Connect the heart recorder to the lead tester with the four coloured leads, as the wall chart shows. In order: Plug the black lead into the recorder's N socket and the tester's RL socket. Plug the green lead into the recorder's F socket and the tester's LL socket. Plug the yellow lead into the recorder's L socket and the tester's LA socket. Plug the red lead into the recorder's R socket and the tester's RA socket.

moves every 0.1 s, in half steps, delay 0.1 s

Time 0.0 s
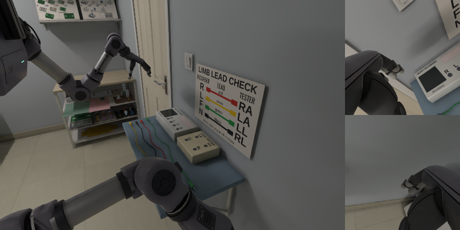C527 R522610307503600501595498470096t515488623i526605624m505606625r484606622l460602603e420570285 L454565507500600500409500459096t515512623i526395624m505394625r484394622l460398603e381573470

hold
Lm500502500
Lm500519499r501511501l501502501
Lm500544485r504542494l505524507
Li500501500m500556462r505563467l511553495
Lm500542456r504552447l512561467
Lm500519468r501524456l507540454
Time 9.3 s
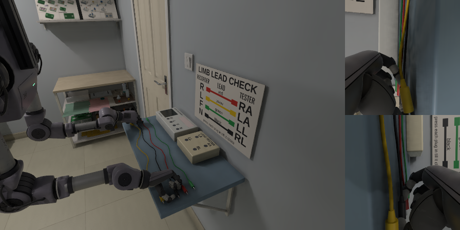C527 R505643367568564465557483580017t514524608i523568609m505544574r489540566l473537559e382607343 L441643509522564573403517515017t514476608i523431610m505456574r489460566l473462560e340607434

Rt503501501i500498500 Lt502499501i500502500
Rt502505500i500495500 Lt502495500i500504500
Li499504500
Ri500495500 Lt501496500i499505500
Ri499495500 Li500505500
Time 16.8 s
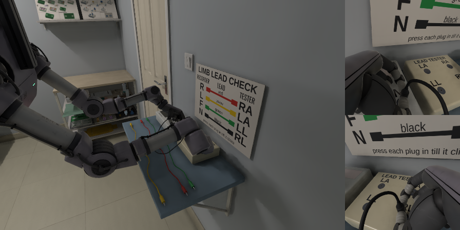C527 R526627420463573557588508548002t516533608i522556609m505546562r488544556l472541551e445589358 L507624462515574434405491469001t516467609i522445610m505455563r488457556l472460551e404587450

R498504499500500500500t505522487i499482488 Lt505477486i499520485
Rt505524485i498480486 L498502499t505475484i498521483
hold
hold
hold
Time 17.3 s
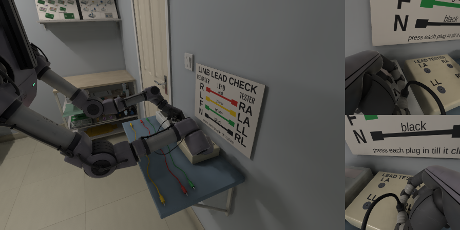C527 R526627420462573557587507548001t515534608i522556609m505546562r488544556l472541551e445589357 L507625462514574434405491469001t515466609i522445610m505455563r488457556l472460551e404587450

L500502500
R499506502497500497500 L500506500506500502500
R501510502492500491500 L500510500512500501500
R498516501490500491500 L498516499512500501500
R494522500492500491500 L495522496512500501500
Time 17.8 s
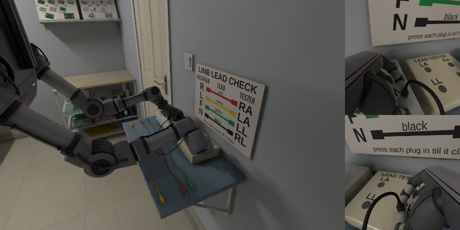C527 R526627420464576555588506548002t515534608i522556610m505546562r488544556l472541551e444589358 L507625462514576437406491468001t515466609i522445610m505455563r488457556l472460551e404587449

R492526500493500494500 L493526496
R490524497 L491524495506500502500
R490524497t503523487i498480484 L490524497t504475485
hold
L488522497499500502500
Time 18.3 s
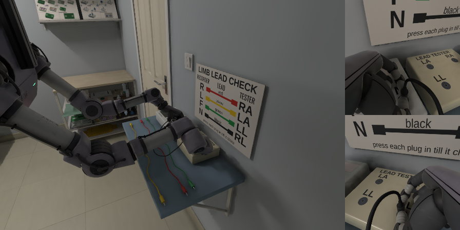C527 R526629420469580552588504548002t516534607i522556609m505546562r488544556l472541551e442591359 L507627462515580442406494468002t515467608i522445609m505455563r488457556l472460551e404587447

hold
hold
R496510499 L496510499
R499500502 L502498501
R501496502 L504494501
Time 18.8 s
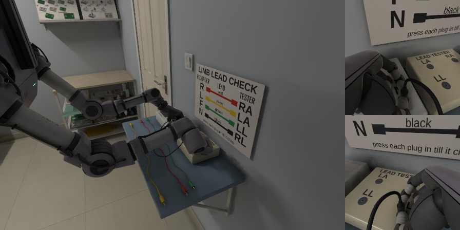C527 R526629420468580552588504548002t515533607i522555609m505546562r488544556l472541551e442590359 L507627462514580442406493468002t515467608i522445609m505455563r488457556l472460551e404587447

R501494502 L506492502
R503494503
hold
hold
hold
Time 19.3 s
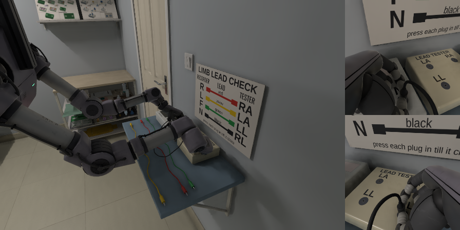C527 R526629420467580551588505547001t514534608i522555609m505546562r488544556l472541551e443590360 L507627462513580442406492468001t513466608i522445610m505455563r488457556l472460551e405586447

hold
hold
hold
hold
R504500501t505520489i499482487 L505498504t507479488i499518486
R502502501t502509496i499492495 L503500503t503490496i499508495
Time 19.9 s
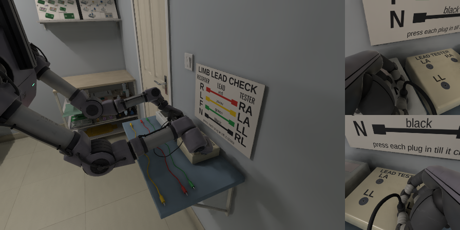C527 R526629420468580551588505548001t514534608i522555609m505546562r488544556l472541551e443590360 L507627462513580442406492468001t512466608i522446609m505455563r488457556l472460551e405586447

Rt500499500i500500501 Lt499500500i500500501
R502500501i500501500 L503498503t499501500i500499500
R502492499t500499500 L501490502
R503482497t500499500i500502500 L499480504t500501499i500499499
R507464491t500498500i500503500 L497462510t500502500i500497500
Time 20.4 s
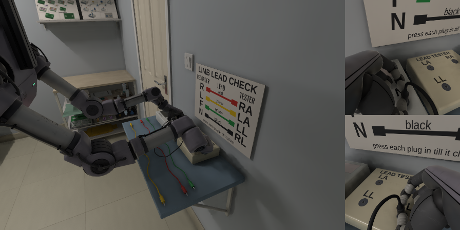C527 R526628420468580551588505548004t513532608i522557610m505546562r488544556l472541551e443590360 L507625462514580442406493468003t512468609i522444610m505455563r488457556l472460551e405587447

R509448484499500498500t501494500i501507500m500499502r500499502l500499502 L495448519502500501500t501505500i501492500m500501502r500501502l500501502
R510442474493498494500t501495500i501507500m500499505r500499505l500499504 L485442531508502500500t502506500i501491500m500501506r500502506l500501504
R505448466489496488500t501497500m500499506r500499505l500499504 L470448539517504499500t503503500m500500507r500503507l501502505
R500464456481494478500t501500500m500500506r500499505l500499504 L450464550530506498500m500500506r500502506l500502505
R494484448473492470500m500500506r500499505l500499504 L437484555539510501500m500500506r500501505l500501504
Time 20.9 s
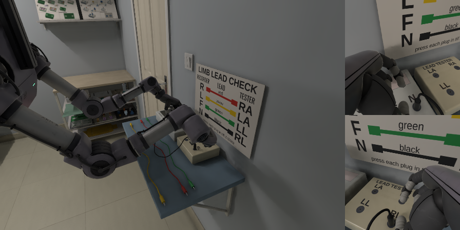C527 R529615413473585546587501549012t515527608i522564610m505544568r488542560l472540555e444590357 L503612470514585449405497469012t514473608i523435609m505456569r489460562l473462556e404587449

R489494445470490466500m500499505r500498504l500499503 L429494561546510501500t501499500
R489498445469490464500m500499504r500498503l500498503 L428498563548510499500m500500503l500500502
R489500445469490464500r500499502 L427500560548510499500
R488502447469490464500l500499501 L425500560548512499500
R489500445467490462500 L424500562550512500500
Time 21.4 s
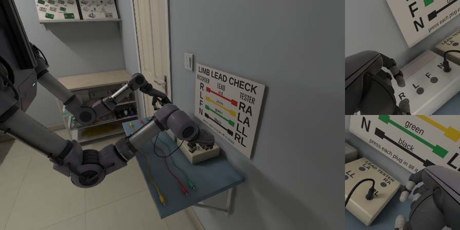C527 R527614397500598518581489557011t515528608i522565610m505543574r489540566l473537560e436596354 L484611488513598488403510479011t516472608i523435609m505456574r489460566l473462559e393595448

R489502445467490462500 L426502562550510500500
R489504445469492464500 L429506561548510499500
R489508445467492463500 L429510561548510499500
R488522453469490464500 L441524554548508499500
R491538460469490464500 L455542548548508499500
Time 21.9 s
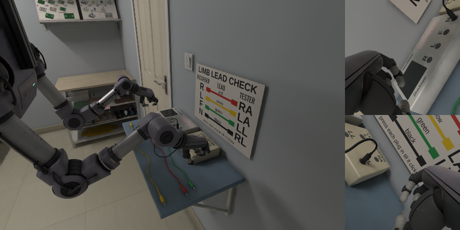C527 R525615381534593490571482568011t515528608i522565610m505543574r489540566l473537560e422602351 L464612507516593532402518495011t516472608i523435609m505456574r489460566l473462560e376603450

R491552464471492465500 L468558541546510499500
R490564470471492465500 L474570540546510499500
R491566474472492467500 L479572536544508500500
R492560477473494470500 L483568530540508499500
R495544482480494476500 L488552521530506498500
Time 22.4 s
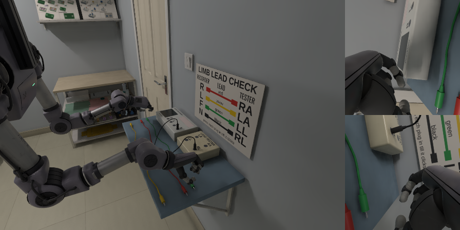C527 R524629372562573471559482579011t515528608i522565610m505543574r489540566l473537560e405607347 L457628519521573566402518511011t516472608i523435609m505456574r489460566l473462560e359607448

R495526490489496487500 L492528512517502499500
L498512506
R502502499499500498500 L501504502502500499500
hold
hold
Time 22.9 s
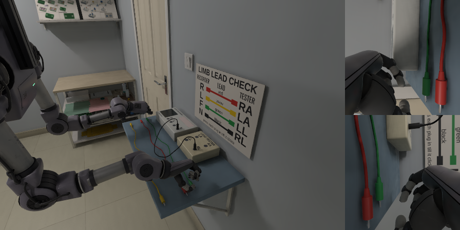C527 R523633370569564467555483582011t515528608i522565610m505543574r489540566l473537560e400607345 L456633522523564573403518515011t516472608i523435609m505456574r489460566l473462560e355607447

R502516501500496500500t500499500i500502500 L500514500t500502500i500498500
R506530500500492500500t500497500i500504500 L502530501t500504500i500497500
R506538500500492500500 L500540500i500497500
R504538501500494500500 L501538498500498500500
R497528510500496500500 L501526496
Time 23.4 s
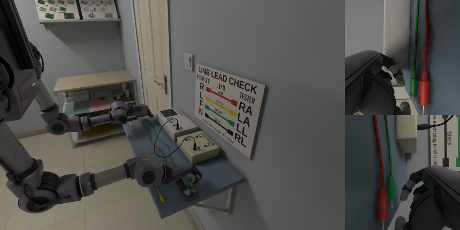C527 R524640370571564470551483584016t515525608i523568610m505543574r489540566l473537560e401607343 L456640522523564573403517515016t516475608i523432609m505456574r489460566l473462560e355607447

R491512516 L504512493
R490504522 L505504491
R487502523 L505502491
R487502523 L505502491
R491504518t501499500 L504504493
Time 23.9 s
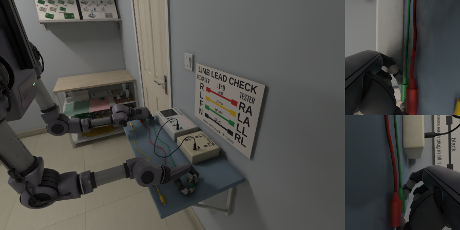C527 R522642375571564471550483585016t515525608i523569610m505543574r489540566l473537560e400607346 L457642520522564573403517514017t515476608i523432609m505456574r489460566l473462560e356607445

R495506511 L504504495
R497508503 L501506498
hold
L498504499
Rt503500501
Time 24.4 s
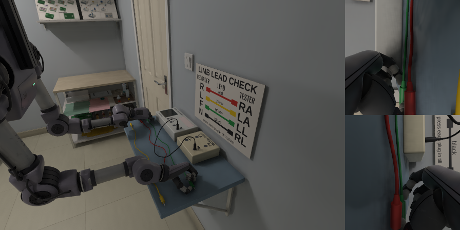C527 R521643377571564471550483585017t514524608i523569610m505543574r489540566l473537560e399607349 L457643519522564574403517514017t514476608i523432609m505456574r489460566l473462560e357607445

hold
Rt503501501i500498500 Lt502498500i500502500
Rt502505500i500495500 Lt502495500i500505500
R498506501
Ri500495500 Li499505500
Ri499495500 Li500505500
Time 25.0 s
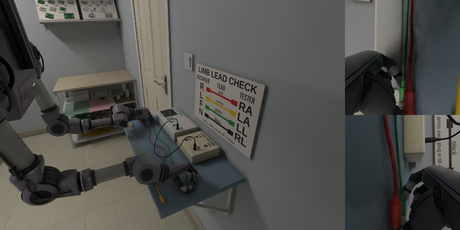C527 R521643377571564471550483585011t515527608i523565610m505543574r489540566l473537560e399607349 L458643519522564573403517514011t515472608i522436609m505456574r489460566l473462560e357607445

Ri500495500 Li500505500
Rt501502500i500495500 Lt500498500i499505500
R495506496t500503500i499495500 L499504498t500497500i499505500
Rt500504500i499495500 Lt500496500i499505500
R494506498t500504500i499495500 L497504497t500501500i499505500
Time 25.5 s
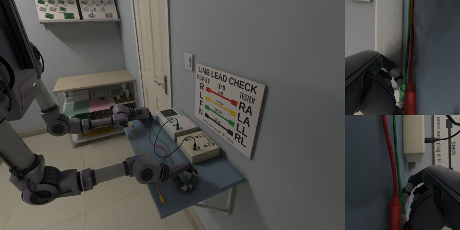C527 R521642378571564471550482585006t515530608i522559610m505543574r489540566l473537560e399607349 L458643519522564573403518514005t515469608i522442610m505456574r489460566l473462560e357607444

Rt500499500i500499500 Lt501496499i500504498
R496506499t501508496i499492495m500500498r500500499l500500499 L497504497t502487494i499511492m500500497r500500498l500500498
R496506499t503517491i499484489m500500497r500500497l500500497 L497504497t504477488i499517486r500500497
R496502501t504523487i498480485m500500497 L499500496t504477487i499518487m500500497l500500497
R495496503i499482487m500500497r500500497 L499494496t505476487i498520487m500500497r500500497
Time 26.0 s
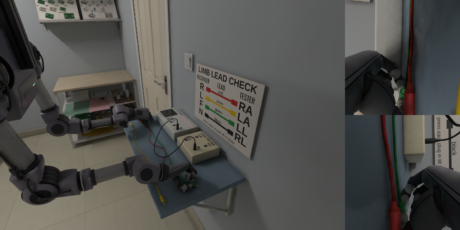C527 R521643378571564471550483585001t514533607i522555608m505543572r489540564l473537558e399607349 L458643519522564573403517514001t514467608i522445608m505456571r489460564l473462558e357607444

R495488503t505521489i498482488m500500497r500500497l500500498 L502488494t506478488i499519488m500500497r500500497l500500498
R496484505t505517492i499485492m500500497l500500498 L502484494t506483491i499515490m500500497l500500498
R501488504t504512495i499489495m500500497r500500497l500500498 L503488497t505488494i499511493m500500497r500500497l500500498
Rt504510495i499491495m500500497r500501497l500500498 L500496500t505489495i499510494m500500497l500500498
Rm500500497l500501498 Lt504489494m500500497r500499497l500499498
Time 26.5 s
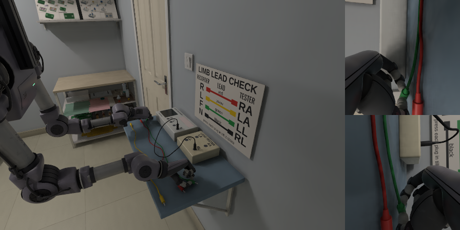C527 R520640379571564471550483585001t513534608i522555609m505544568r489540560l473537555e398607351 L458640517522564573403517514001t514467609i522445610m505456567r489460559l473462555e357607443

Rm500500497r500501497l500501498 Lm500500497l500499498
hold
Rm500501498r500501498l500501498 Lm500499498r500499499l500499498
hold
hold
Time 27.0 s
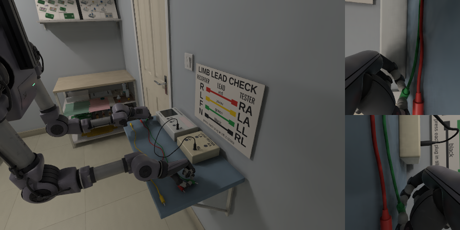C527 R520640379571564471550483585001t514534608i522555609m505544564r488542556l473539552e398607350 L458640517522564573403517514001t514467608i522445610m505456563r488459557l473461552e357607443

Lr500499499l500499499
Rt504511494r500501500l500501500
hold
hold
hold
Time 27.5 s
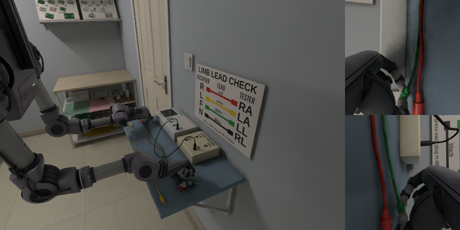C527 R520640379571564471550483585001t514534608i522555609m505545563r488543556l472540551e398607350 L458640517522564573403517514002t514467608i522445610m505455563r488457556l472460550e357607443

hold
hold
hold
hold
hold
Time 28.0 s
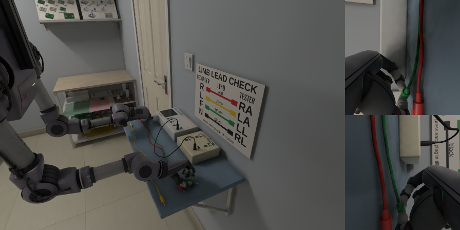C527 R520640379571564471550483585001t514534608i522555609m505545563r488543556l472540551e398607350 L458640517522564573403517514002t514467608i522445610m505455563r488457556l472460550e357607443

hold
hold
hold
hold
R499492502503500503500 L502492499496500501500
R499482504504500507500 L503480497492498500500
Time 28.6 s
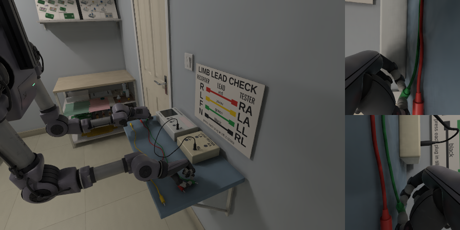C527 R520640379571564471550483585001t514534608i522555609m505545563r488543556l472540551e398607350 L458640517522564573403517514002t514467608i522445610m505455563r488457556l472460550e357607443

R499460510508500515500 L508460494482496499500
R500444515514502523500 L511444491471496500500
R507438521520502531500t504513493i499489493 L520438489463494500500t504487493i499511493
R511438526523502538500t505516491i499486491 L524438490456492500500
R515444527524502538500t505518490i499484489 L527444491454492501500t504485492i499513491
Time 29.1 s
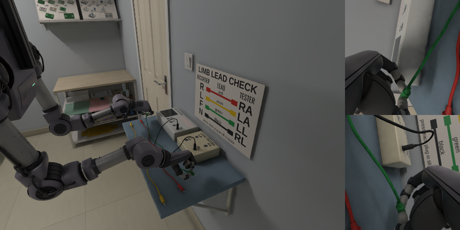C527 R519630382559578478554482582001t514534608i522555609m505545563r488543556l472540551e403606353 L460630515520578559402520507002t514467608i522445610m505455563r488457556l472460550e362607445

R517448528526504541500t505520489i498483488 L529448494452494501500t505483490i499515489
R519452528526504541500t506522487i499481486 L531452494450492500500t505480489i499517488
R520454531524502540500t506523486i499480485 L533456493452492501500t506478487i499519486
R518464538524502540500t506525485i498478484 L538462484452492501500t506476485i499520484
R515474550526504541500 L545472473450492500500
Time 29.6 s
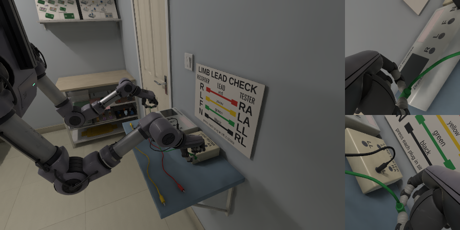C527 R523617391526596498562485577001t514534608i522555609m505545563r488543556l472540551e424601354 L468617511516596521402518491001t514467609i522445610m505455563r488457556l472460550e374602458

R512484566526504541500 L552480463450492500500t506478487i499519486
R510492576526502541500 L559488454450492500500t506476485i499521484
R509496577526502539500 L562492451452492499500t506478486i499519485
R509498579526504541500 L563494447451490498500i499520484
R509500579526504539500 L562496449451490498500t506476484
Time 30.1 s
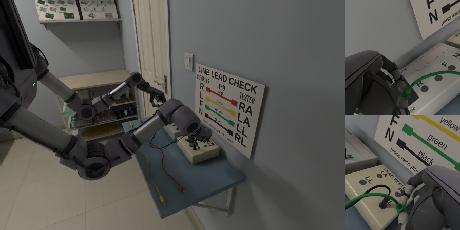C527 R525613409490597521569492572000t513535609i522555610m505545563r488543556l472540551e440592360 L482612499515596477403510477001t514466609i522445610m505455563r488457556l472460550e388595463

R507504577525504536500 L559498452452492499500
R503516570525504536500 L552510455454492499500
R498528558524504534500 L543524460458492501500
R492540541520502531500t507525485i498476481 L530538467463494500500
R492544529516502525500 L522542475470494498500
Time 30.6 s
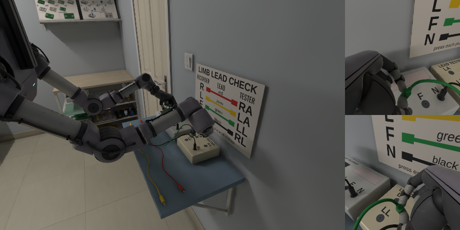C527 R525615429459581542572500569000t512535608i522555610m505545563r488543556l472540551e451581366 L497613484517578440405496468001t514466609i522445610m505455563r488457556l472460550e397589463

R495534517510502515500 L512532487480496498500
R495522509506502508500 L506522493488498499500
R499510504t508524486i498477482m500501499 L502510499496498499500t506478486i499519485
Rt508519489i499481486m500501498r500500499l500501499 Lt505483490i499516489m500499499r500499499l500499500
R500502500t508515493i499484490r500501498 Lt505487492i499511492l500499499
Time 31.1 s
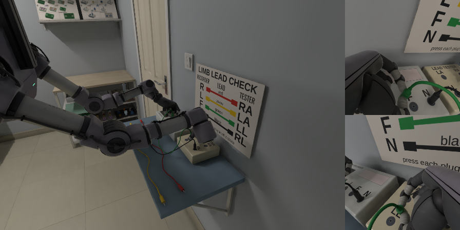C527 R523622434449570550573504569000t510536609i522555611m505545563r488543556l472540551e455576367 L501620480520567428406491466001t514466609i522445610m505455563r488457556l472460550e398588465

Rt507513494i499486491r500500499 Lt504489494i499510494
hold
Rm500500501 Lr500500501l500501501
hold
R495500503499502504500 L500500494
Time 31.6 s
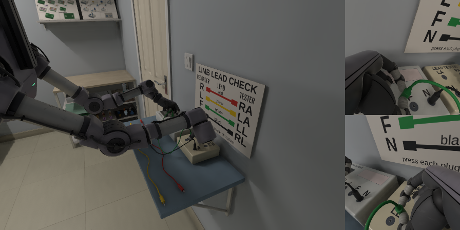C527 R523622434449570550573504569000t511535609i521555611m505546561r488543555l472541550e455577367 L501620480520567428406491466002t515466609i522445610m505454562r488456555l472459550e398588464

R489500509500504508500 L502500484498500499500
R482502518498506514500 L505502474499500498500
R479502523497508518500 L509506469499502496500
R479504521497506518500 L509510469499502496500
R483506516498504514500 L507510477499500498500
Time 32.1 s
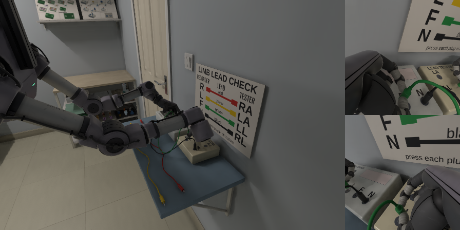C527 R520622438445566551575512565000t511535609i521555611m505546562r488543555l472541550e453578369 L502620475521566428406493467002t515467609i522445610m505454562r488456556l472460551e398589461

R491506510498504508500 L504510485
R497508503 L502508494
R500510500 L500508500
R500510500 L499510502
R500510500 L500510500
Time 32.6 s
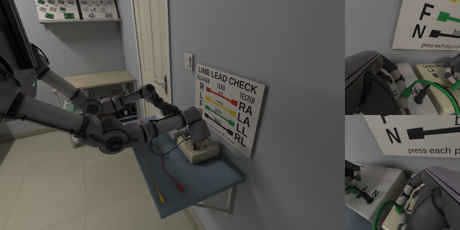C527 R517624440442563552576518563000t511535609i521555611m505546562r488543555l472541550e452577370 L503623471521565427406493467002t515466609i522445610m505454562r488456556l472460551e398590459

R498508499 L498508499
R497510497t506517492i499484489r500500501 L498508499
Rt506519490i499482487
Rt506522488i499480485 Lt503486492i499512492m500501501
Rt506524486i498478483 Lt503484491i499514490
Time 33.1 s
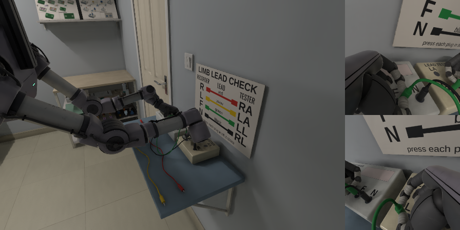C527 R517625440442563552576517563001t513534609i521555611m505546562r488543555l472541550e452577370 L503624471521565427406494467002t516467608i522445610m505454562r488456556l472460551e398590459

Rt506526484i498476480 Lt503482490i499516489
Rt507527483i498475479 Lt504479488i499518487
Lt504477486i499520485
Ri498476480 Lt504476485i498521484
hold
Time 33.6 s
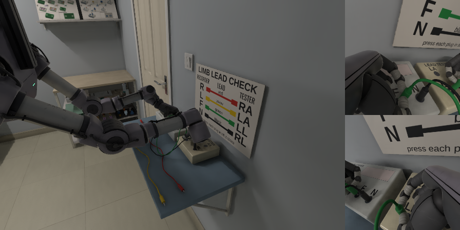C527 R517625440442563552576518563000t511535609i521554611m505546562r488543556l472541550e452577370 L503624471521565427406494467001t516467608i522445610m505455563r488456556l472460551e398590459

hold
R499500502
R501498502
R500500500
R500502500
